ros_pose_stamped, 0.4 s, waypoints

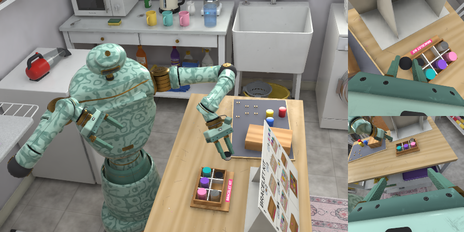R 398 -97 1101, 45 64 -62, 80 -60 -4, 110. L 571 310 960, 61 8 -78, 13 -99 0, 33. Base. Camera 1510 -268 2013, -74 28 -61, 42 91 -8
right_pose: {position: {x: 0.3978, y: -0.0973, z: 1.1012}, orientation: {x: -0.809, y: -0.392, z: -0.384, w: 0.211}}
right_gripper: {position: 0.1100}
left_pose: {position: {x: 0.5705, y: 0.3096, z: 0.9602}, orientation: {x: -0.943, y: -0.060, z: -0.328, w: 0.023}}
left_gripper: {position: 0.0325}
base: {forward: 0.0000, left: 0.0000, turn_left: 0.000}

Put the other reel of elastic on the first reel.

right_pose: {position: {x: 0.3978, y: -0.0974, z: 1.1013}, orientation: {x: -0.809, y: -0.393, z: -0.384, w: 0.212}}
left_pose: {position: {x: 0.6003, y: 0.2546, z: 0.9350}, orientation: {x: -0.943, y: -0.018, z: -0.332, w: 0.007}}
left_gripper: {position: 0.0002}
